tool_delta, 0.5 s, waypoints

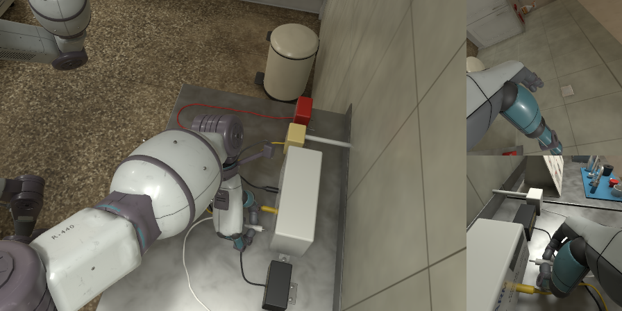R 76 789 286, 47 89 1, -33 19 -93, 0, tips 25 42 133, 27 69 136, 9 55 81. L -139 436 798, 93 -17 -32, -35 -19 -92, 119, tips 21 13 152, 30 -130 154, 6 -130 154. Camera 823, 4 85 52, 100 -4 0

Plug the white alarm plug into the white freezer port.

R512498505500500500500t500503499i500497499m500500500 L500500500
